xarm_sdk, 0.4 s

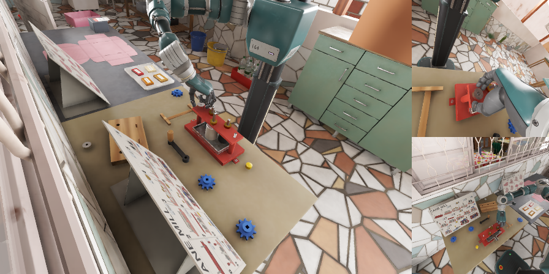R 407 -43 123, 0 1 -100, -73 69 0, 36, tips 15 21 124, 23 73 126, 6 72 126, -10 41 66, -22 39 59. Base. Camera 913 372 592, -58 -41 -71, -67 74 11
arm.set_servo_cartesian([407.0, -43.0, 122.8, 179.9, 0.3, -133.3])
arm.set_gripper_position(319)
arm.move_thumb(14.9, 21.4, 124.4)
arm.move_index(23.5, 72.5, 125.9)
arm.move_middle(6.3, 72.4, 125.6)
arm.move_ring(-9.8, 40.5, 65.9)
arm.move_little(-21.6, 39.5, 59.1)
base.move(0.0, 0.0, 0.0)

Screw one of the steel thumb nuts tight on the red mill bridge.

arm.set_servo_cartesian([406.4, -42.0, 122.5, 180.2, 0.1, -81.5])
arm.move_thumb(14.8, 21.5, 124.4)
arm.move_ring(-9.8, 40.5, 66.0)
arm.move_little(-21.4, 39.5, 59.2)
